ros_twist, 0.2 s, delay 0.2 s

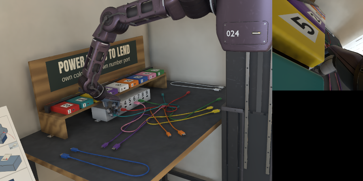R 60 -567 873, -8 2 -100, -97 22 9, 7, tips 11 32 104, 21 52 107, 4 51 106, -9 36 47, -19 35 43. Base. Camera 937 241 1322, -76 -58 -29, -59 81 -9

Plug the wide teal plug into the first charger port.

twist: {linear: {x: -0.002, y: 0.001, z: -0.001}, angular: {x: 0.00, y: 0.00, z: 0.00}}
gripper: {position: 0.000}
thumb: {thumb_x: 0.001, thumb_y: -0.011, thumb_z: 0.010}
index: {index_x: 0.003, index_y: 0.007, index_z: 0.004}
middle: {middle_x: -0.002, middle_y: 0.006, middle_z: 0.005}
ring: {ring_x: 0.000, ring_y: 0.000, ring_z: 0.000}
little: {little_x: 0.000, little_y: 0.000, little_z: 0.000}
cmd_vel: {linear: {x: 0.000, y: 0.000}, angular: {z: 0.00}}
